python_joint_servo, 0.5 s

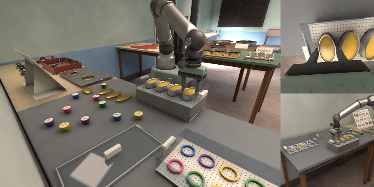R joints -20 43 40 87 -30 61 67, 437 418 106, -1 0 -100, 2 -100 0, 56. Torso joints 471. Base. Camera 1038 700 405, -63 -64 -43, -70 71 -4
arm.servo_j([-0.353, 0.758, 0.699, 1.524, -0.526, 1.059, 1.164])
arm.gripper.move(0.056)
torso.move(0.471)
base.move(0.000, 0.000, 0.000)

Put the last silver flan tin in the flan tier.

arm.gripper.move(0.071)
